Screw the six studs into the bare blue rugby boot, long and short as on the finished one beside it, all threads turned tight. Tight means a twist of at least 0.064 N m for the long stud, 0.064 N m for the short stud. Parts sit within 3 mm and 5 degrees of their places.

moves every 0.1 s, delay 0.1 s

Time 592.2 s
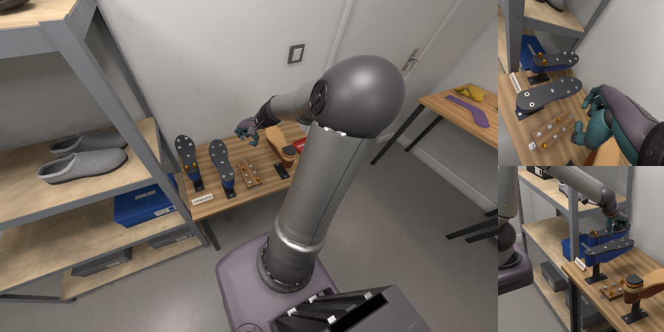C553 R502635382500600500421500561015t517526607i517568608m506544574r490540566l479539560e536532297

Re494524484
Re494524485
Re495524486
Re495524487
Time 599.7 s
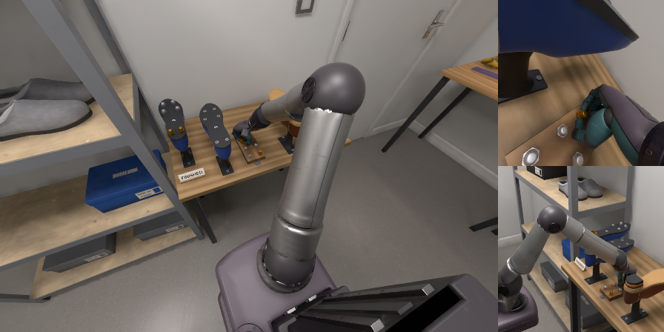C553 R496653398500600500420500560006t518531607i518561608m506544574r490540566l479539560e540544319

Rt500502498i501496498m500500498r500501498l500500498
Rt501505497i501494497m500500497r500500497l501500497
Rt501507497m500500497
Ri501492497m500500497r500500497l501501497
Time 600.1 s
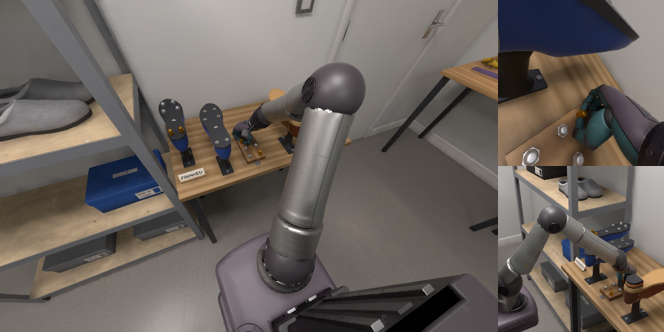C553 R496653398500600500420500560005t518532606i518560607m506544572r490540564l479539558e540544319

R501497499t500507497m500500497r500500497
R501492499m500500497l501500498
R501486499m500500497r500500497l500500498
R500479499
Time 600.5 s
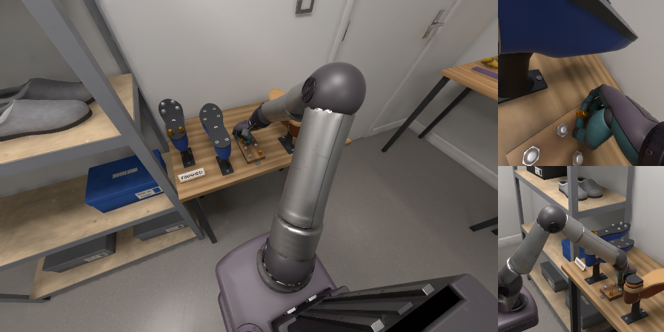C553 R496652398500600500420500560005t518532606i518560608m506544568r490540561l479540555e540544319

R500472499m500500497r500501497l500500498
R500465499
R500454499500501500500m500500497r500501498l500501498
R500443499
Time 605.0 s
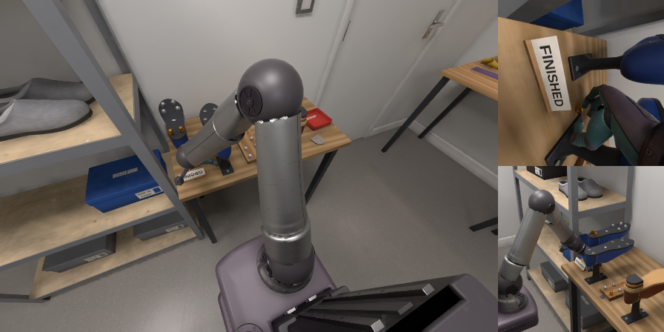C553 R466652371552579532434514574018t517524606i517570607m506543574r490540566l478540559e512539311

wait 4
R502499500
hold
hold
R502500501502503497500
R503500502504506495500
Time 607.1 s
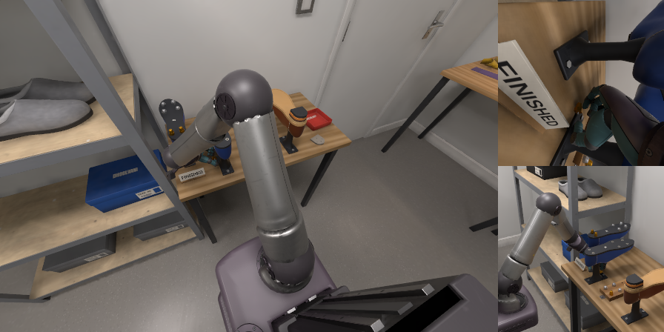C553 R468653374566573517463512592016t517524606i518567604m506543574r490540566l478540559e503545317

R494509498494489508500i498507507
R496506498495487507500i498507506
R497503497496487507500e516494498
R494500495497487507500i500501500
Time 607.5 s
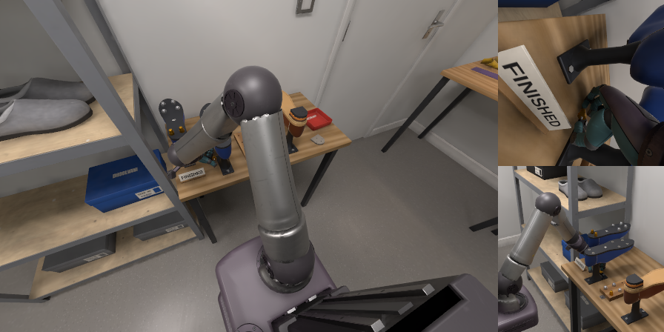C553 R466655374559579518456513589018t517524606i517571609m506543574r490540566l478540559e507544316

R494501493499489506500i500500499
R495501492499491505500i500499498
R498501491500495504500
R500500493i500499498
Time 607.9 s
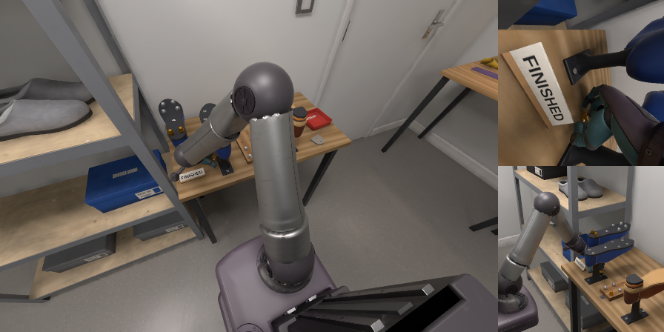C553 R464656372550583524442512581019t517524606i516572609m506543574r490540566l478540559e510542315

R499499498501499502500i500499499
R498499503i500499499
R499498507502501501500i500499500
R502498508503502501500
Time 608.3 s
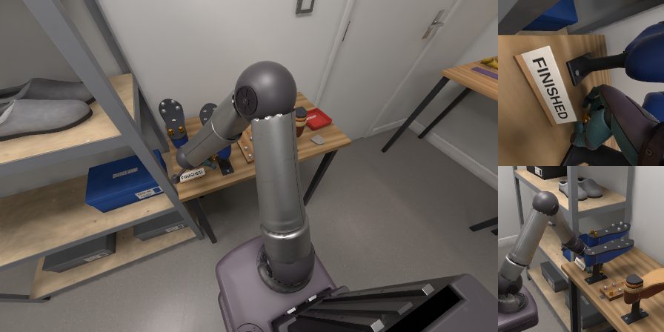C553 R463656371548584525440510580018t517524606i517571608m506543574r490540566l478540559e511541314

R503498507
R503499504502501500500
hold
hold
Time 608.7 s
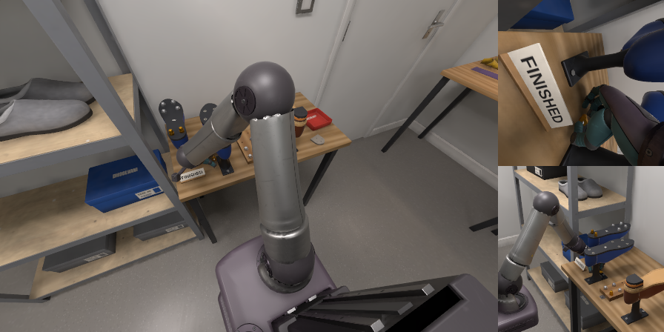C553 R464655374547584527442507581018t517524606i517570608m506543574r490540566l478540559e510542315

hold
R501499499501501499500t499495501i499504500
R502499500501502497500
R503499500501503496500t499496500
R503500500501503495500
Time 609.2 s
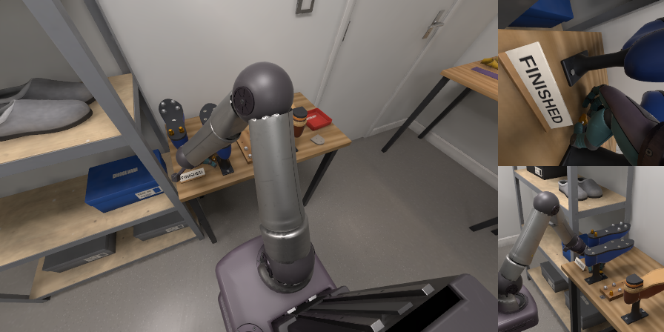C553 R464655374549583527443507582022t517521607i516573608m506543574r490540566l478540559e510542315

R504500501501504494500i500501500
R504500501501504494500
R505499502501504493500
R506499502501504493500
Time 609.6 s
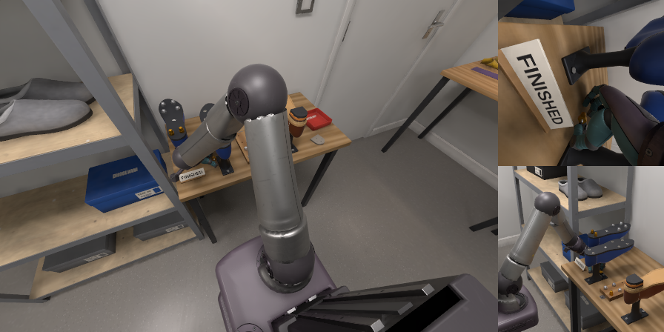C553 R465655374555580526447510584024t516520606i516575608m506543574r490540566l478540559e508543316

R506500502501504494500
R506500503501505494500
R506500503502504495500
R506499502501503495500
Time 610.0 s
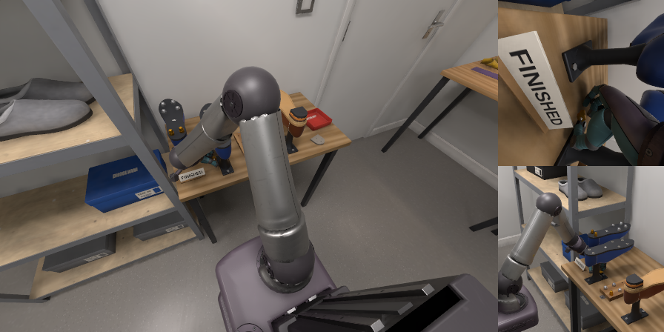C553 R467655375561576524451512586025t516520606i516575608m506543574r490540566l478540559e505545317

R505499502501503496500
R505499502
R504500501
hold
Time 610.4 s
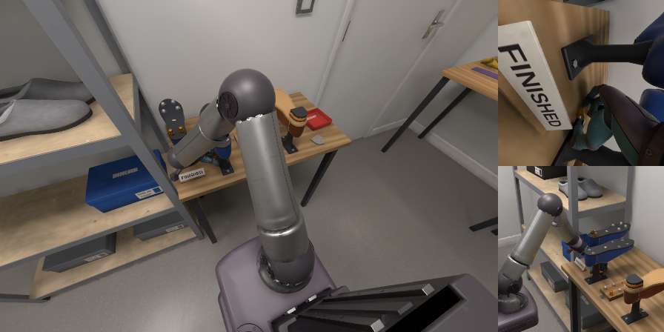C553 R468655376566572522455514588025t516520606i516575608m506543574r490540566l478540559e504546318

hold
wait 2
R501500501
R501501501t501504500i501495500
hold
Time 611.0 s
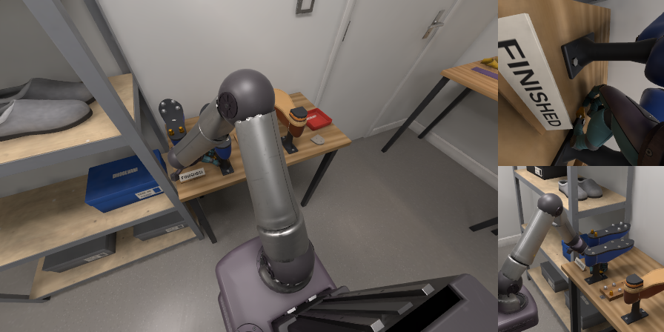C553 R469655376566571522455514588024t516520606i516575608m506543574r490540566l478540559e503546318

Ri501495500
R501500500i500495500
Rt500502500i500495500
Rt500502500i500495500
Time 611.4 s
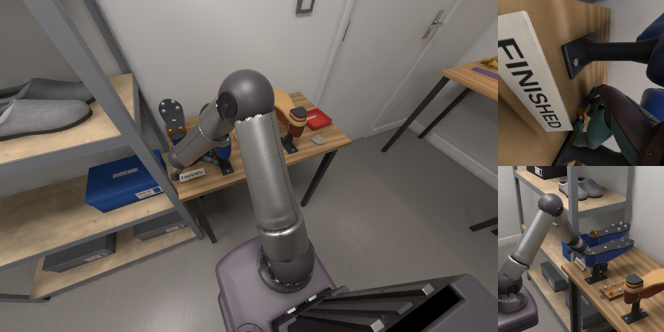C553 R469656376566571522455514588017t517524606i517568608m506543574r490540566l478540559e503546318

Rt500503500i501495500
Rt500503500i500495500
Rt501504500i501495500
Rt500501500i500499500
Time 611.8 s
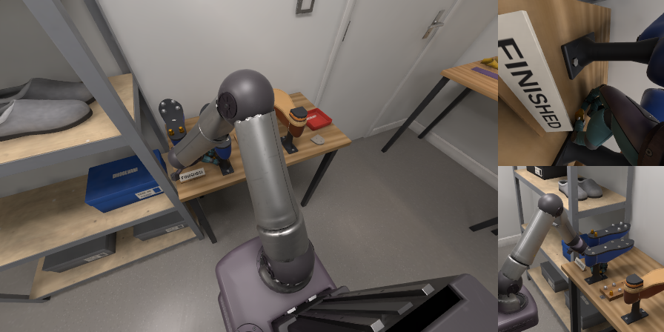C553 R469656377566571522455514588011t517527606i518563608m506543574r490540566l478540559e503546319

Rt500501499i500497498m500500499r500500499
Rt500501499i501497498m500500497r500500497l501500498
Rt500503499i501495498
Rm500500497r500500497l501500497
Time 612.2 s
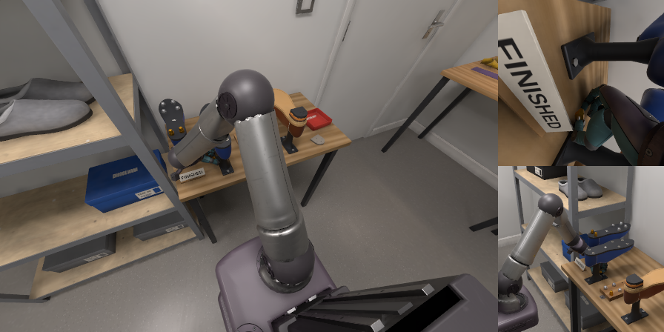C553 R469656377566571522455514588011t517528606i518563608m506544572r490540564l479540558e503546318

Rm500500497r500500497
Rm500500497l500500498
Rm500500497r500501497l500500498
hold
hold
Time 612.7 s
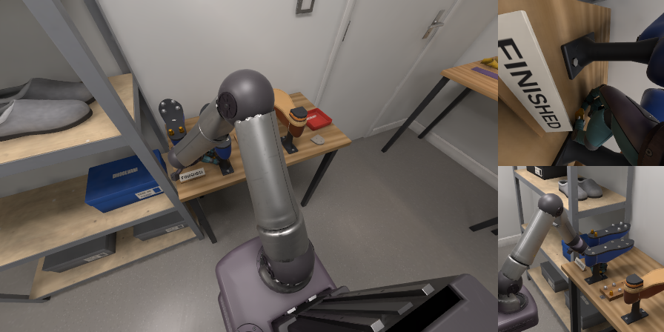C553 R469656377566571522455514588009t517529606i518563608m506544569r490540561l479540555e503546318

R501498499m500501498r500501499l500501499
R500497499t500502499r500501498
R499495498500499500500m500501498l500501499
R498494497500498501500t500501499
R497493495499496502500t500500499i501496498m500499500
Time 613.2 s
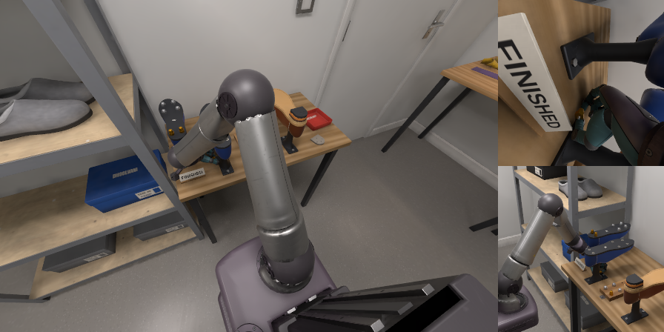C553 R469655376566571522455514588009t517529606i518563608m507545566r490542558l478541553e503546318

R497493494498494503500m500499502r500500501l500500501
R496493493497492504500r500500502
R495493492497490505500m500500502
R495494490497490505500
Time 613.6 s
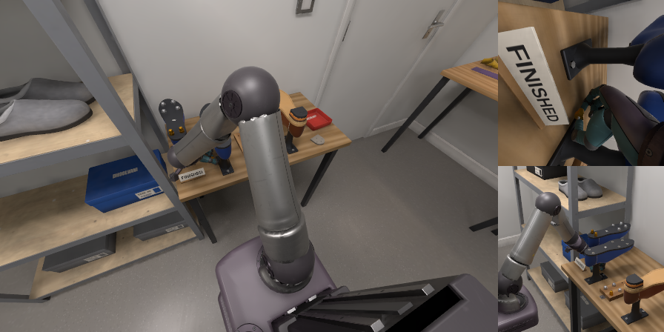C553 R467653375563573525450514585010t517529606i518562608m507544567r490542559l478541554e506544316

R496495490497490505500
R498496492
R500497495499496502500
R500499498
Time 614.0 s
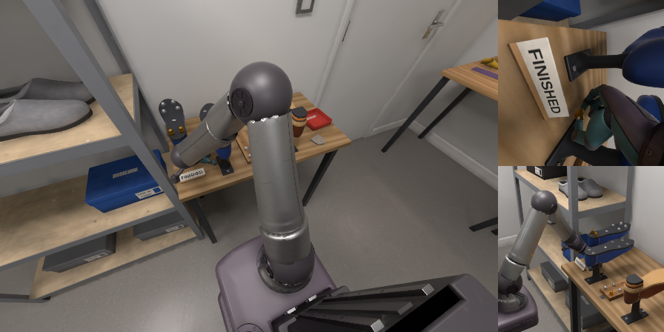C553 R465652372557577529441514579010t517528606i518562608m507544568r490542560l478541554e509541312

hold
hold
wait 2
R502498496500498500500
R503498492501496499500
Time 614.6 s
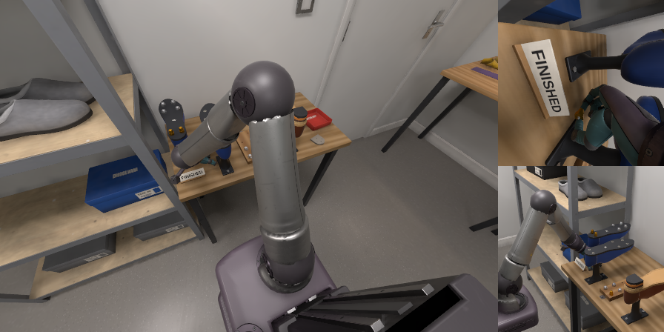C553 R465652372556578529439514578010t517528606i518562608m507544568r490542560l478541554e510540312

R504497487501493498500
R505496484502491497500
R505492481502488497500
R504486479502486496500
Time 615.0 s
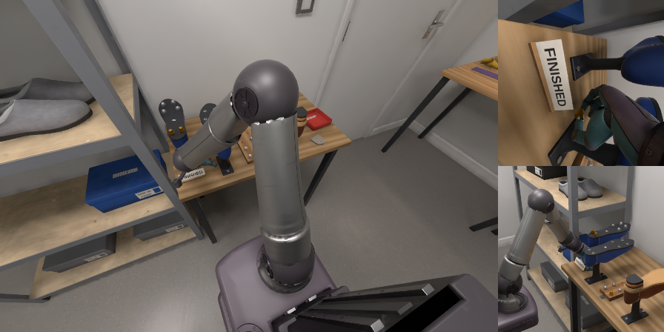C553 R466651369555576533435514574010t517528606i518562608m507544568r490542560l478541554e511539309

R502477479501483496500
R500469480500480497500
R496462482499478498500
R494458484498478499500
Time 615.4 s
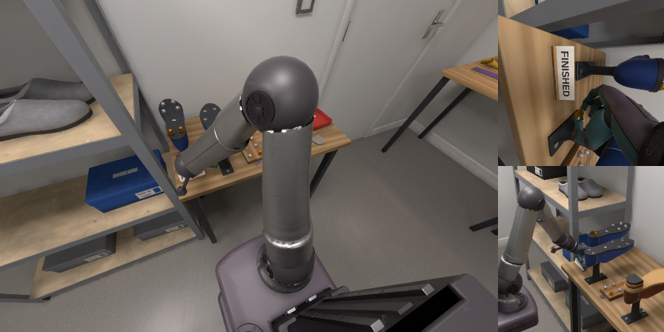C553 R466646364552574543425516564010t517528606i518562608m507544568r490542560l478541554e516534300

R491456488497478500500
R490455492496479501500
R490457497496480501500
R490460500497481501500
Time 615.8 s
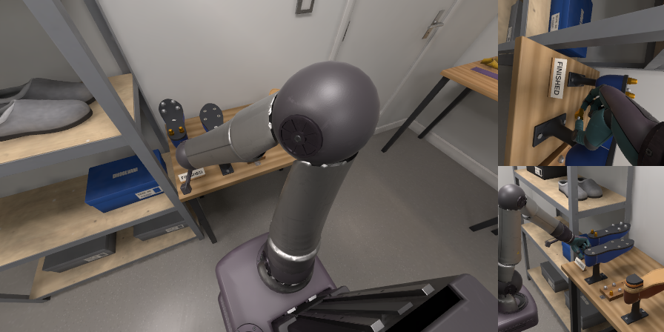C553 R463631359540575553411519541010t517528606i518562608m507544568r490542560l478541554e524529284

R492464505497481501500
R495469509497482501500
R498472512497482502500
R502475516496482502500
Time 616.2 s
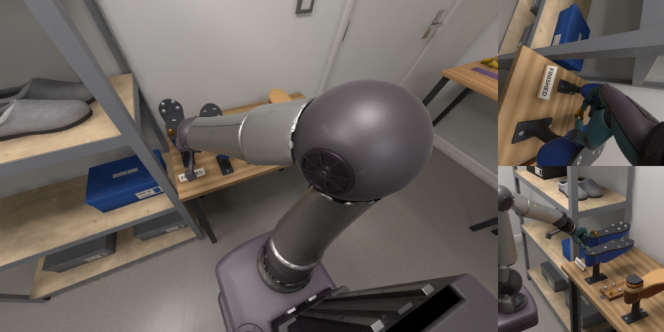C553 R460621360530577556405519524010t517528606i518562608m507544568r490542560l478541554e527528274

R505477520496480502500
R508479525496478503500e507501516
R510481528495477503500
R513483531495477504500t500502499
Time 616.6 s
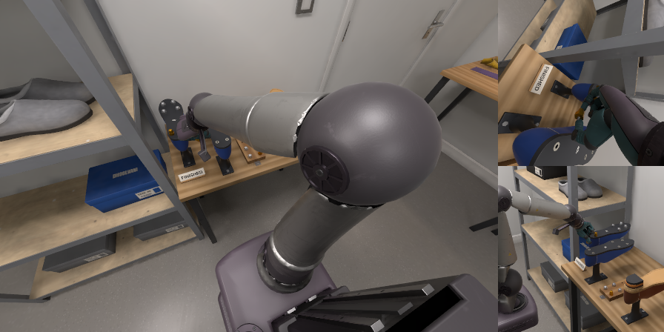C553 R461613366515580557402518500010t517528606i518562608m507544568r490542560l478541554e528528275

R515486532496476504500i500496499m500500499r500500499
R517491531496477504500m500500498l501500499
R516496529496479503500t500502499r499501498
R515501525497482503500i501495498m500501498l500500498
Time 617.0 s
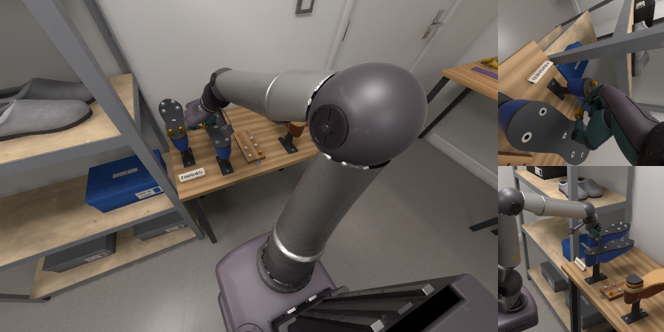C553 R464608376497584555404514474009t518529606i518562608m507544567r490542559l478541554e533530287

R514505522497485502500t500501499i500496498m500500499r500500499l500500499
R512506518498487502500t500500499i501497499m500500501r500499501l500500501
R509506515498490501500
R507505510499493501500m500500502r500500502
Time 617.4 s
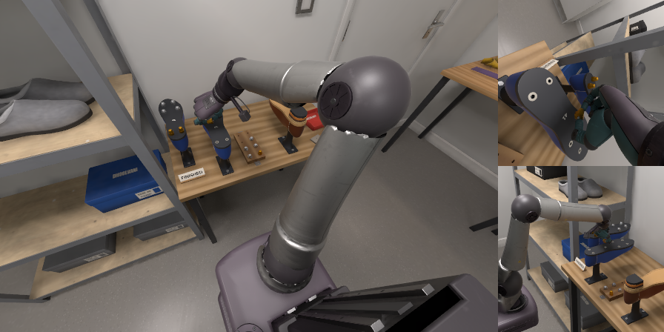C553 R468609383485585550411510456010t518529606i518562608m507544565r490542558l478541553e540534299

Ri500497499r500500501
hold
R501500500
hold
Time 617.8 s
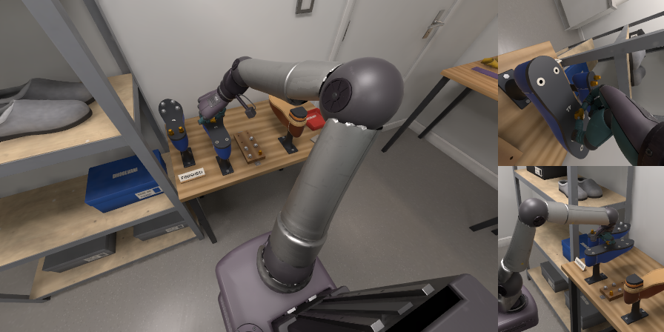C553 R469611386481586548413509451010t518528606i518562608m507544567r490542560l478541554e542536304

hold
R500501499501498502500
R500503499503497503500
R500505499503497504500
R500506499503497504500
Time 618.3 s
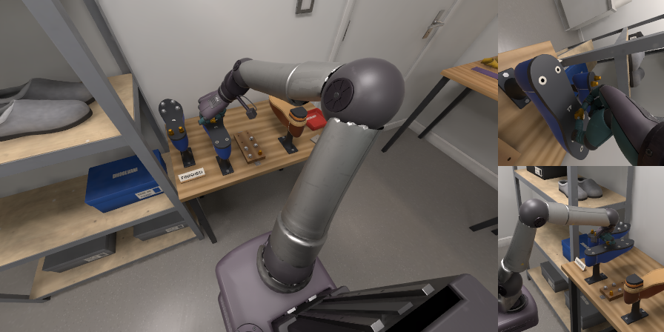C553 R469611386479584549414508449010t518528606i518562608m507544567r490542560l478541554e543536304

R500505499502498503500
R501504499
hold
Rm500500501
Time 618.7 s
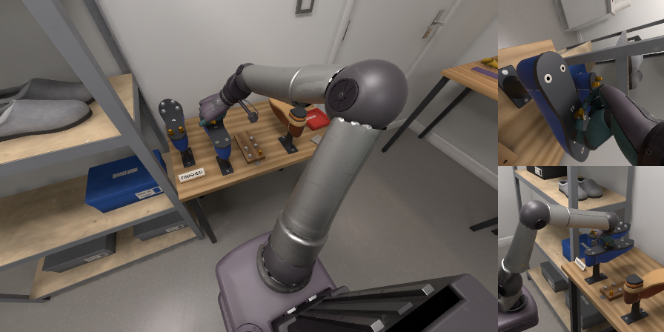C553 R469613386475583550415506448010t518528606i518562608m507544567r490542560l478541554e545537305

Ri500499500m500500501
Rt500499500i500501500m500500499
Rt500496500i500503500m500500499
Rt499494501i499505499
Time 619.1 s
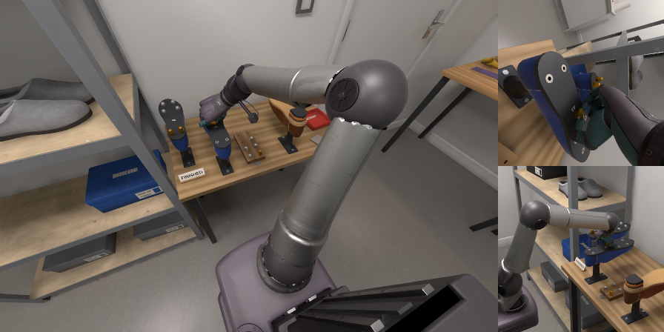C553 R469613386475583550415506448011t518528606i518563608m507544567r490542560l478541554e545537305

Rt499492501i499510499m500500503r500500502l500499502
Rt499497500i499507499m500499505r500498503l500499504
Rm500500506r500498504
Rm500500504l501499503
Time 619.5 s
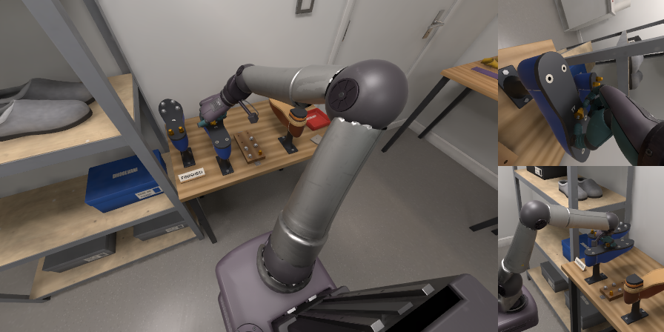C553 R469613386475583550415506448022t517521607i517572607m507543571r490540562l478540557e545537305

R500498499r500500502l501500501
R500495499m500500501r500500502l501500501
R500491499l500500501
R500488499r500501501
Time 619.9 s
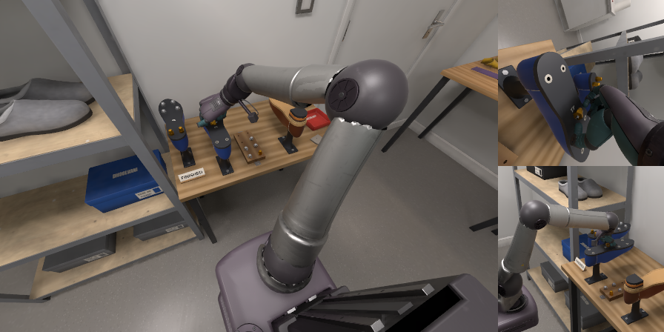C553 R469613386475583550415506448021t517522606i517572607m507544574r490540565l479540559e545537305

R501486500m500500501
R501485500500501500500
R502487499499508500500t500503500i500498500m500500499r500500499l501500499
R504490499497515501500t500501500i500500501m499500500r500500501l501500500
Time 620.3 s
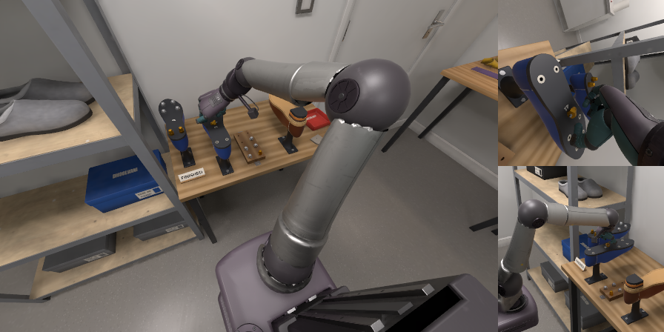C553 R469609386475583550415506448021t517522606i517572607m507544574r490540566l478539559e544536304

R505493499496521501500t500502500i500498500m500500499r500500499
R505494499496523502500t500499500i500500501m500500501r500500501l500500501
R505496499495524502500t500502499i500497499m500500499r500500499l500500499
R505496499495524502500t500503499i500496499m500500497r500500497l500500497
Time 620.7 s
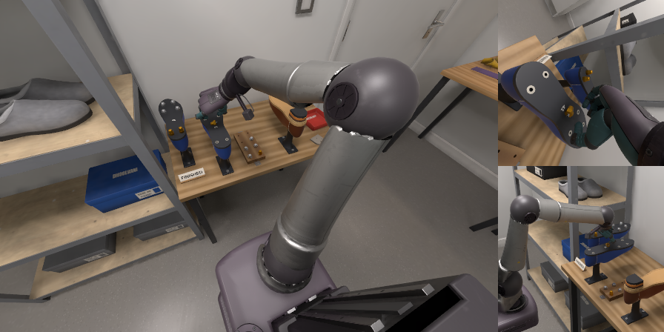C553 R470606386486585551405503468019t517523606i517571608m506544574r490540566l479539559e541533297

R506496499495524502500t500501500i500499500m500500501r500500501l500500501
R505495499496525502500t500499501l500500501
R504496499496525501500i500502501m500500502r500500502
R503497499496525501500i500501500
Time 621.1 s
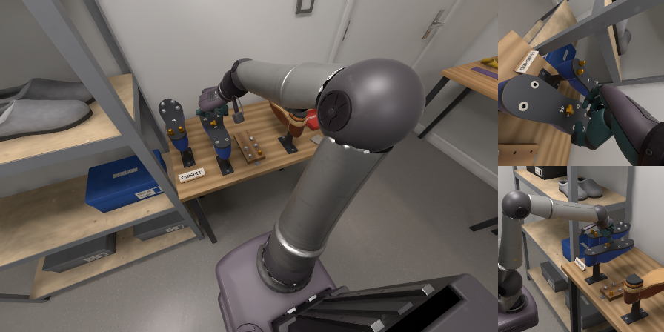C553 R472605386498587548400500495017t517525606i517569608m506544574r490540566l479539559e537531291

R502498499495524501500
R501499499495524502500
R501499499495524502500
R501499499496525502500
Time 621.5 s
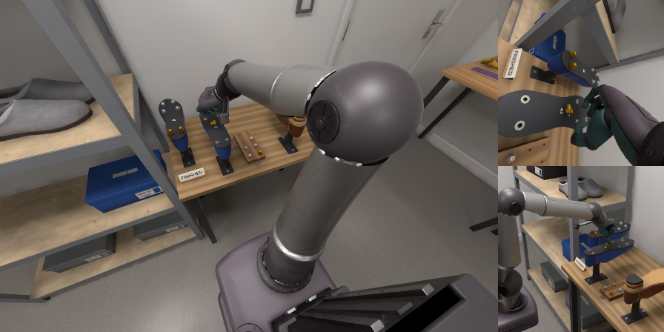C553 R473605386508590543402500519018t517524607i517570608m506544574r490540566l479539559e532529286

R501499500496525502500
R500498500496523502500
R500498500497517501500
hold
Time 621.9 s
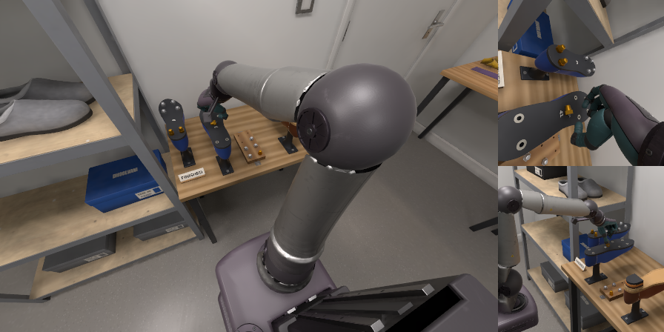C553 R474605386518592534412500547018t517524607i517570608m506544574r490540566l479539559e529529283

hold
hold
hold
hold
R501500498502506497500
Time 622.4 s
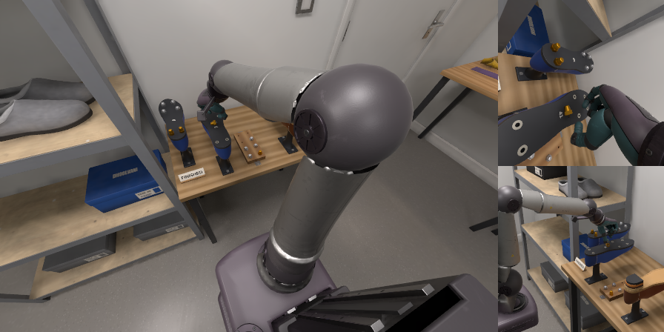C553 R474605386520593532414500552018t517524607i517570608m506544574r490540566l479539559e528529283

R501501496504513493500
R500501495506518491500
R500500495508519490500
R500501496509520490500
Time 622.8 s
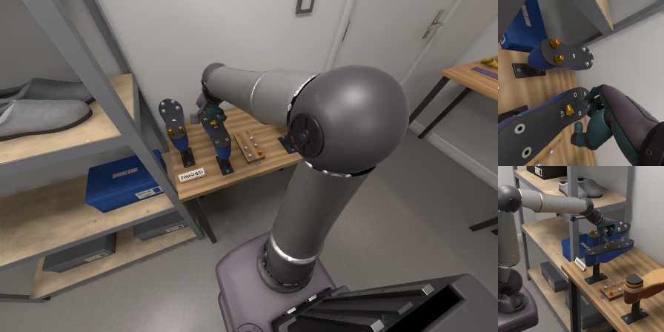C553 R474606385526591532419503558018t517524607i517570608m506544574r490540566l479539559e527529282

R500502497509520489500
R500504499509521489500
R500505500509521489500
R499504501509521489500
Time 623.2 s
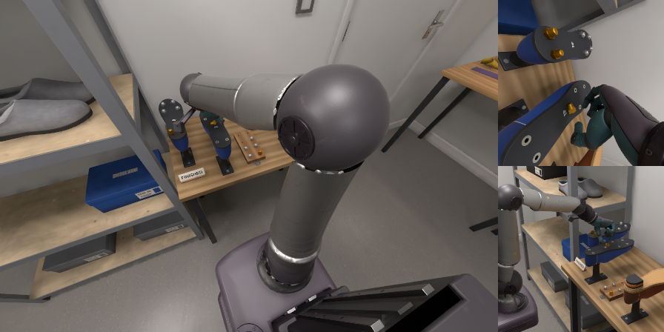C553 R475606384544584532434506575018t517524607i517570608m506544574r490540566l479539559e523529284

R499504501509520489500
R499503501509520489500
R499503501509520489500
R499503501508520489500
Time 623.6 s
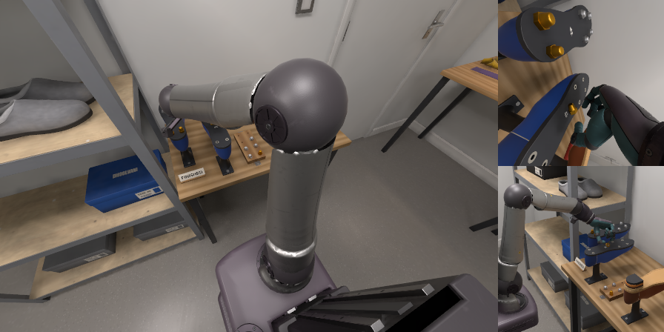C553 R475608384562574526456505590018t517524607i517570608m506544574r490540566l479539559e517531291

R498502501508520489500
R499501500506515492500
R500501499504510494500
R501500499502505497500
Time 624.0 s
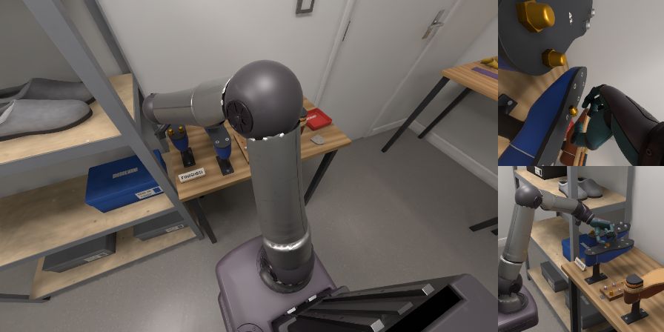C553 R475609384575564517477501597018t517524607i517570608m506544574r490540566l479539559e508535299

hold
hold
hold
hold
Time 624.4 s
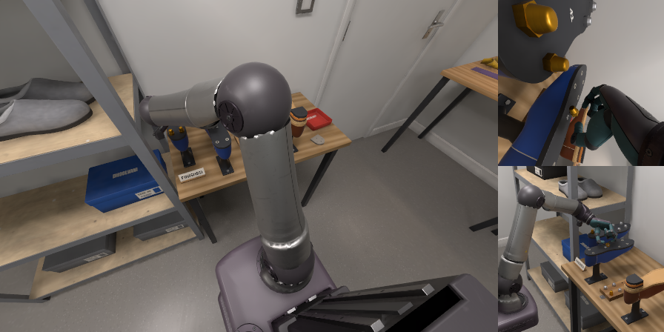C553 R475609384577561515481500598018t517524607i517570608m506544574r490540566l479539559e506536301

R501503500
R502507500
R502510500
R502509500
R501508500
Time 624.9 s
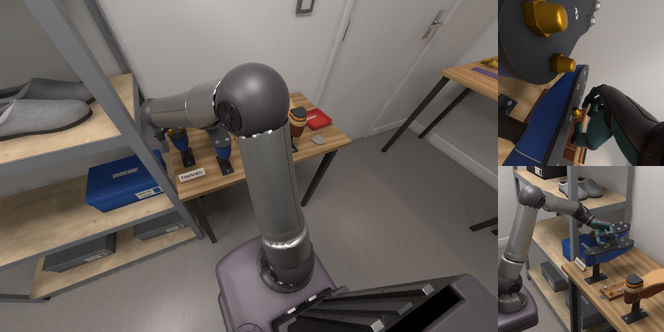C553 R475610384578561515481500598018t517524607i517570608m506544574r490540566l479539559e506536301

R501507499
hold
hold
hold
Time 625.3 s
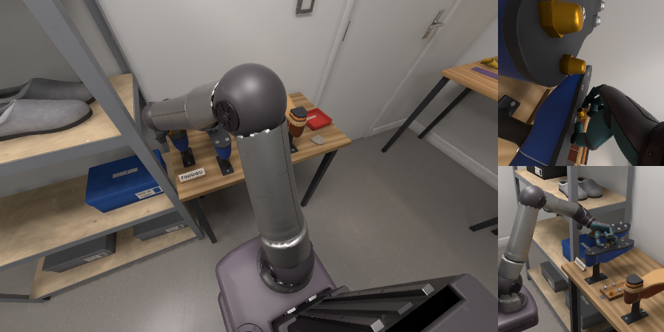C553 R475613384577561515481500598018t517524607i517570608m506544574r490540566l479539559e505537302

Rt501505500i501495500
hold
hold
Ri500495500
Rt500501500i500495500
